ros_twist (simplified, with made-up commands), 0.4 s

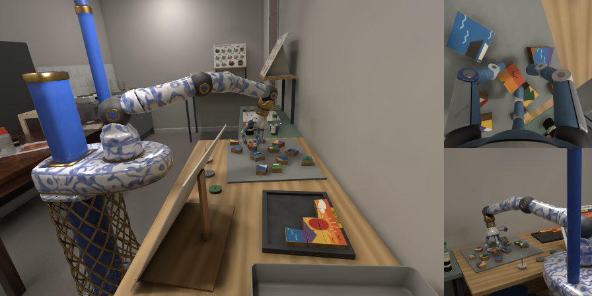R 562 267 57, -35 -1 -94, -49 85 18, 45, tips 0 -33 147, 21 12 144, -28 19 146. Base. Camera 530 -818 448, -10 93 -35, 99 8 -6

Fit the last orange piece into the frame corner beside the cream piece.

twist: {linear: {x: 0.047, y: -0.095, z: 0.051}, angular: {x: -0.02, y: 0.00, z: -0.66}}
gripper: {position: 0.030}
thumb: {thumb_x: 0.000, thumb_y: 0.000, thumb_z: 0.000}
index: {index_x: 0.000, index_y: 0.000, index_z: 0.000}
middle: {middle_x: -0.003, middle_y: -0.003, middle_z: 0.000}
cmd_vel: {linear: {x: 0.000, y: 0.000}, angular: {z: 0.000}}
